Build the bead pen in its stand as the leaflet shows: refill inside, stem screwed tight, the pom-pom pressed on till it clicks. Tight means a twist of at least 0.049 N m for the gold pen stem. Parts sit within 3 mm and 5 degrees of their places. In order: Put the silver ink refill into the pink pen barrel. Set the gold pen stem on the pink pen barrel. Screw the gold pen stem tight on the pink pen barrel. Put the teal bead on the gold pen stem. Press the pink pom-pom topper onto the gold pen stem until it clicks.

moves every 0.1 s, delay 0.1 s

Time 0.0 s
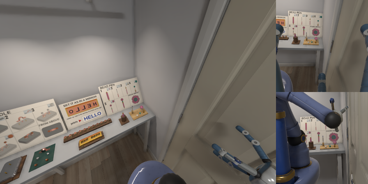C536 R583593296456508590583542537142t500418647i571541647m429541647e541548224

hold
B502504500
B506515500
B512529500
B517541500
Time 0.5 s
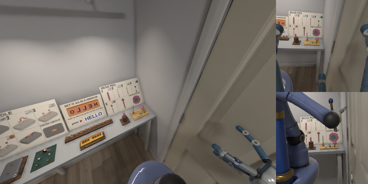C536 R582593295456508590583543537142t500418647i571541647m429541647e542548224

B521549499
B522552499
B521549500
B518544500
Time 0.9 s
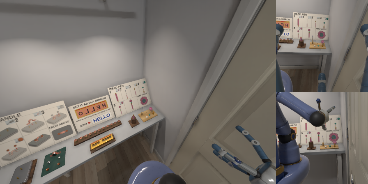C536 R583593296456508590583542537142t500418647i571541647m429541647e541548224

B514533500
B509521500
hold
hold
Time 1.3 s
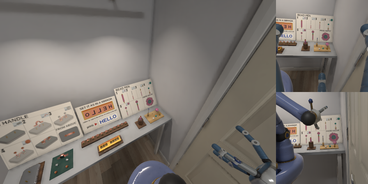C536 R583593296456508590583542537142t500418647i571541647m429541647e542548224

hold
hold
R492502512497499490500t500502500i498499500m502499500
R485506525494498481500t500508500i493496500m507496500
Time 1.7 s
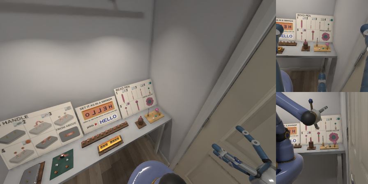C536 R582593296456509590583541537142t500418647i571541647m429541647e541548224

R477511537492497477500t500512500i490494500m510494500
R474513543492496477500t500511500i491495500m509495500
R472514545493495478500t500508500i491495500m509495500
R471514546493494478500t500506500i491495500m509495500
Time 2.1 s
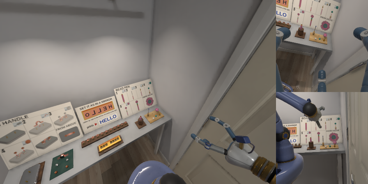C536 R573599312458533585591516538122t500431647i560534647m440534647e531543233

R471513546492493478500t500505500i491495500m509495500
R472513546492492478500t500506500i491495500m509495500
R472514547492491479500t500507500i491495500m509495500
R472515547492490480500t500507500i491494500m509494500
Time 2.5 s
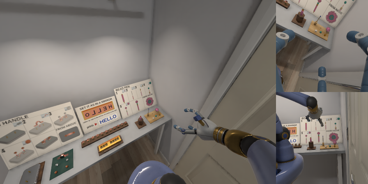C536 R561606331463555575587492549100t500439647i549528647m451528647e526543233

R472515548492489480500t500508500i490494500m510494500
R472514548492488480500t500508500i490494500m510494500
R471514549491487481500t500508500i490494500m510494500
R472515550491487482500t500508500i489494500m511494500
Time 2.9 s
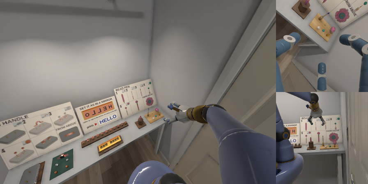C536 R549613351470574560572476566075t500449647i537521647m463521647e530539244

R473516549491486484500t500510500i489494500m511494500
R473516548490485485500t500512499i489494499m511494499
R473516549490485485500t500513499i489493499m511493499
R474517550490484485500t500513500i495497500m505497500
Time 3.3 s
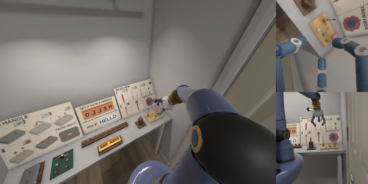C536 R537622374480590539546474585043t500464646i523513647m477513647e533537274

R475518549489484487500t500512500i496498500m504498500
R477519550488483488500t500511500i497499500m503499500
R481519547488483489500t500506498i489494496m511494496
R484518541489483489500t500501500i498499500m502499500
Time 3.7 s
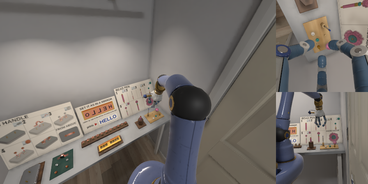C536 R527630393490598517519485597025t500478646i517510646m483510646e532545304

R489516533488482490500t500504499i496497498m504497498
R494512524488483492500t500514495i486492492m514492492
R498507513492490495500t500500501i502501501m498501501
R500502503498497498500t500497502i507504503m493504503
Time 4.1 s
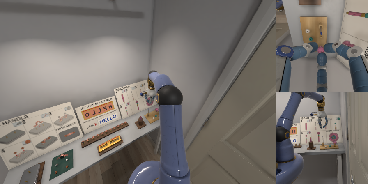C536 R525636403500600499496501600005t500486644i508504642m492505642e529559323

R500499499
Rt500498501
Rm498501501
hold
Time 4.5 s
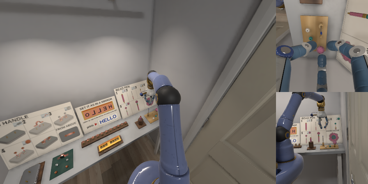C536 R525636404500600500495500600025t500480647i518510646m482510646e529558323

R500499500
hold
hold
R500499500
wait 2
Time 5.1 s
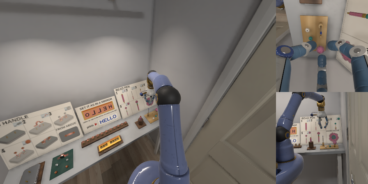C536 R524636404500600500495500600025t500480647i518510646m482510647e529559323

R500509500
R500519499
R500528499
R500532499
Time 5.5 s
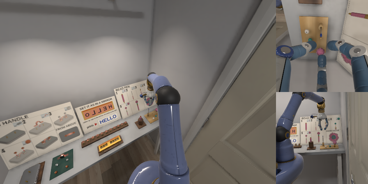C536 R524641403500600500495500600025t500480647i518510646m482510647e528559324

R500532500
R500529500
R500522500
R500514500
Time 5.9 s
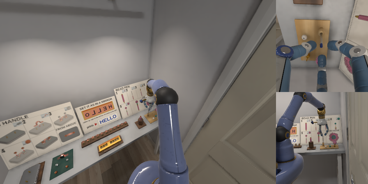C536 R524655403500600500495500600025t500479647i518510646m482510647e528562327

R500507500
hold
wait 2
R500500499t500505500i497498500m504497500
R500500498
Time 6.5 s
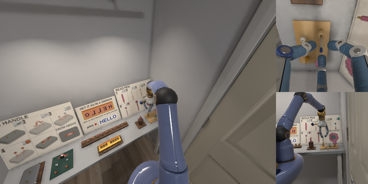C536 R524657403500600500495500600025t500480647i518510646m482510647e528563327

Rt500505500i496498500m505497500
R500500499t500505500i496498500m505498500
Rt500505500i496498500m505498500
Rt500505500i496498500m505497500
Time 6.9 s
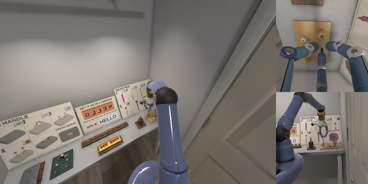C536 R524657403500600500495500600013t500487647i513508646m488507647e528563327

Rt500505500i496498500m505497500
Rt500505500i496498500m505497500
Rt500505500i496498500m505497499
R500499500t500502499i498498499m504498498
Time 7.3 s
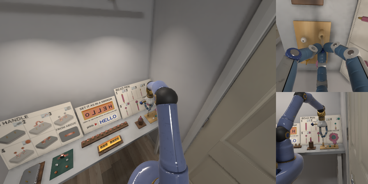C536 R524657403500600500495500600004t500492647i510506647m492505648e528563327

R500491500t500505497i493496496m507496495
R500481500t500508494i489493492m511494492
R500469499t500509495
R498460497
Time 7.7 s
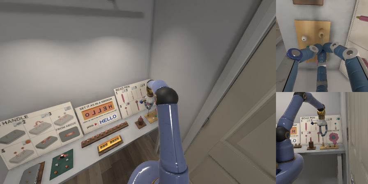C536 R524653403500600500495500600001t500493647i509505646m493504647e528561326

R491455489t500508496
R483457480m510495494
R476464471
R471474466
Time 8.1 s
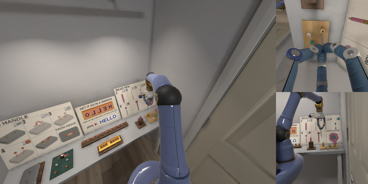C536 R520634397500600501495499600000t500493646i509505646m494503646e526552315

R470485466
R473494470
R479500476
R487503484
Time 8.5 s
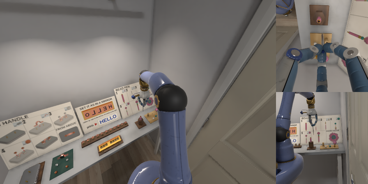C536 R509628385500600501495499600000t500493646i509505646m494503646e524547306

R493502492
hold
hold
hold
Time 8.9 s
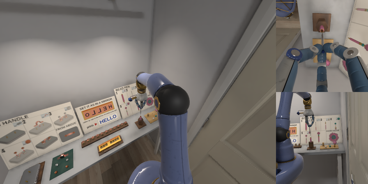C536 R505629380500600500495500600000t500493646i509505646m494503646e523545303

hold
R500503500
R499506500
R499510500
R499512500
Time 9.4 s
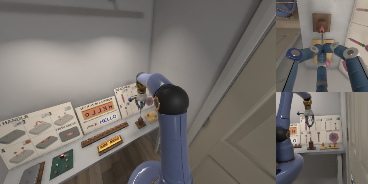C536 R505630380500600500495500600000t500493646i509505646m494503646e523546304

R500515500i489494494m510496495
R501518500
R501521500
R501523500
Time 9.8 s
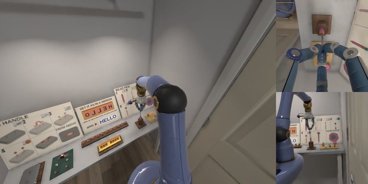C536 R505637380500600500495500600000t500494646i509505646m494504646e523547306

R501525500
R501522501m511494493
R500519500
R500514501
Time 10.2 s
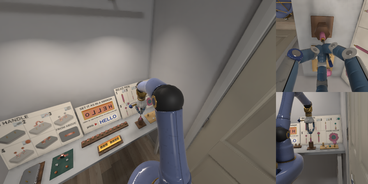C536 R505647380500600500495500600000t500495645i507503645m494503646e522549309

R500507501
hold
hold
R500500500
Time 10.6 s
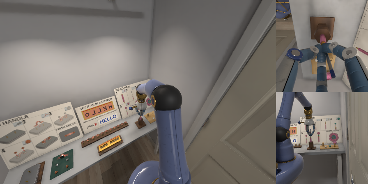C536 R505650380500600500495500600000t500494646i508502645m493503646e522549310

Ri491497495m511495493
R500500501t500506496
Ri491497495
Rt500505496i491498495m511495493
R500500500t500505497i492498495m510496494
R500500499t500499499i497502498m503500497
R500500498t500490501i505506501m494506500
R501500498t500485502i510508502m489508501
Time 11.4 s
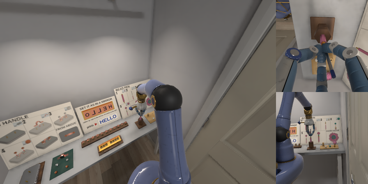C536 R505650380500600500495500600000t500494645i508503645m493503646e522549309

Ri510508503m489508502
Ri506504501m493504501
Rt500499500m498501500
hold
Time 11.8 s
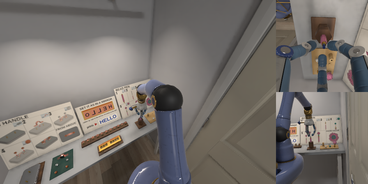C536 R506650379500600500495500600026t500479647i518511647m482511647e522548309

Ri499499500
Rm500499500
Rt500501500
Rm501499500
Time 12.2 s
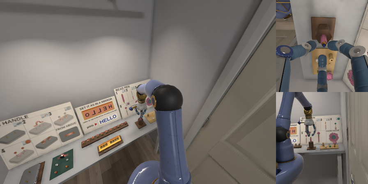C536 R506650379500600500495500600024t500480646i517510647m482510647e522548309

Rt500500501i501500500m500499500
R501496500500498500500t500499500
R503490501500496500500
R512489506500496500500
R523492513500495500500m500501500
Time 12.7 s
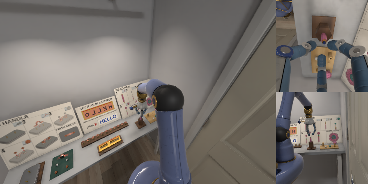C536 R507647380500600500492500600025t500479647i518510647m482510647e523548308

R532497518500495500500
R539501522500495500500
R542505523500495500500
R542509523500495499500
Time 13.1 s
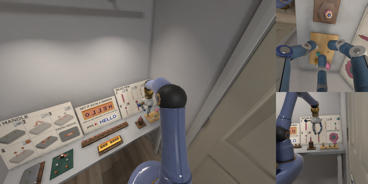C536 R523647389500600500483500599025t500479646i518510647m482511647e529551314

R541512523501495499500
R541514523501495500500
R540517522501495500500
R539520521501495500500
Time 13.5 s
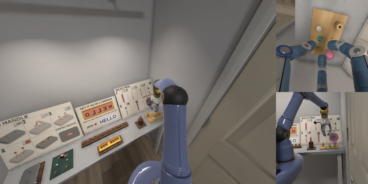C536 R539652398500600500477500597025t500479646i518510647m482511647e534557321

R533523518501495499500
R527525515501495499500
R518523511501495499500
R510518506500495500500
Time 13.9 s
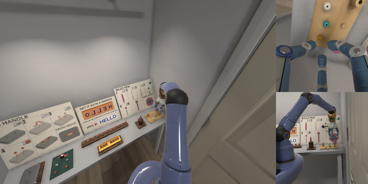C536 R552662405500600500469500595025t500479646i518510647m482511647e541566330

R503511502
R501505500
hold
hold
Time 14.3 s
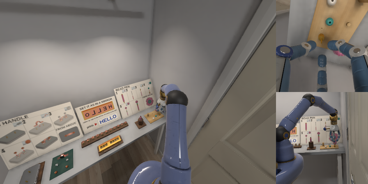C536 R553666406500600499466501594025t500479646i518510647m482511647e543570332

R499507498
R498515497
R499522497
R500525498
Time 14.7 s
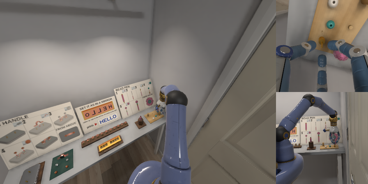C536 R553670405500600500466500594025t500479646i518510647m482511647e543570333

R500521499
R500513500
R500506500
hold
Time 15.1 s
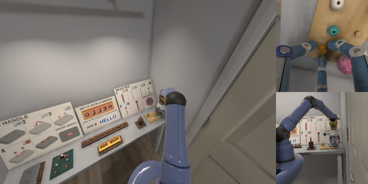C536 R553678405500600499466500594025t500479646i518510647m482511647e543573335

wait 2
Rt500505500i495497500m504497500
R499499500t500510500
Rt500505500m505497500
Rt500505500i495497500m505497500
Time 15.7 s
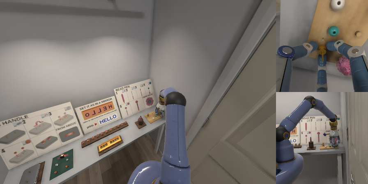C536 R553678405500600500466500594016t500486647i514508647m485508647e543574335

Rt500502499i497499499m503498499
Rt500506497i493496496m507496496
Rt500509495i488493492m512493492
R500498500t500510495i487493492m513493492
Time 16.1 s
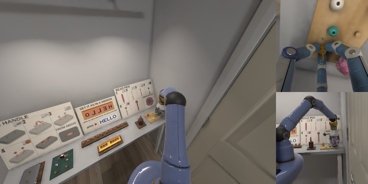C536 R553678405500600500466500594011t500488646i512507647m488507647e543574335

R500491500
R500483500500497500500
R498473499500487500500
R495466497501474499500
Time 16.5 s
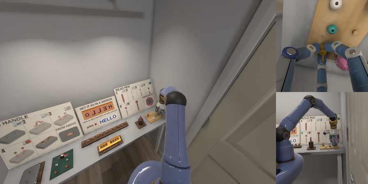C536 R553674405500600500465500594009t500489646i512506646m489506646e543572334

R487464492500461499500
R478466489500451499500
R471472486500448500500
R468476483499447500500
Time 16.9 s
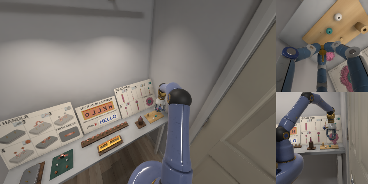C536 R546658401500600501416500554009t500489646i512506646m489506646e543561325

R465481482499447499500
R463485482500447499500
R462489481500448500500
R461491481500448500500
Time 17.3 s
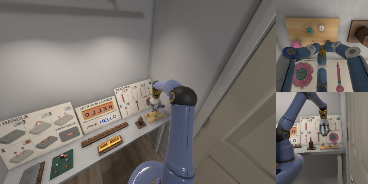C536 R533651395501600500401501488009t500489646i512506646m489506646e542556320

R460494480499446500500
R461497481499446499500
R465500483500447500500
R471501485500449500500
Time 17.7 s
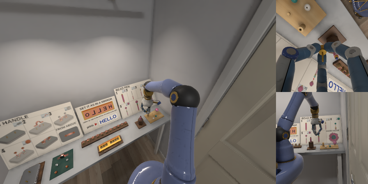C536 R514649385501600500446501416009t500489646i512506646m489506646e540553315

R478502488500456500500
R484502492500466500500
R492501497500481500500
Ri487495493
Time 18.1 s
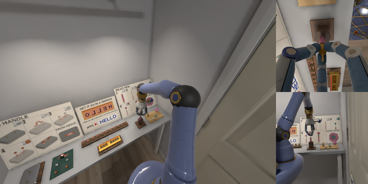C536 R506649381501600501499501400009t500489646i512506646m489506646e541553315

hold
hold
hold
hold
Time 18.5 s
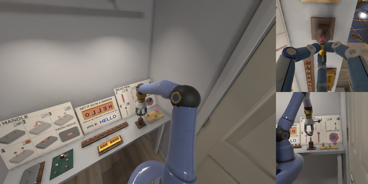C536 R505650381500600500504500400009t500489646i511507646m488506646e541553315

R500502499
R500504499
R500505500
R500506500
